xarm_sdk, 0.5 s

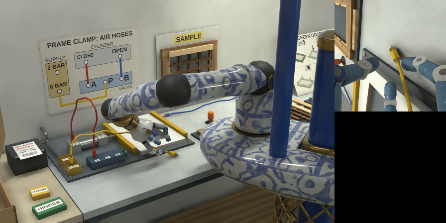R 385 69 866, -37 -62 -69, 60 41 -69, 36, tips 0 -26 147, 22 13 147, -23 13 147. Base. Camera -359 1292 1587, 47 -80 -38, -87 -50 -2
arm.set_servo_cartesian([385.1, 68.6, 866.3, -134.9, 12.6, 136.6])
arm.set_gripper_position(214)
arm.move_thumb(0.0, -25.6, 146.8)
arm.move_index(22.3, 12.9, 146.5)
arm.move_middle(-22.6, 13.5, 146.8)
base.move(0.0, 0.0, 0.0)

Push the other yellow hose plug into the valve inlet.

arm.set_servo_cartesian([382.5, 64.1, 849.4, -131.9, 9.9, 139.7])
arm.set_gripper_position(215)
arm.move_thumb(0.0, -26.1, 146.7)
arm.move_index(22.3, 13.2, 146.5)
arm.move_middle(-22.7, 13.4, 146.8)
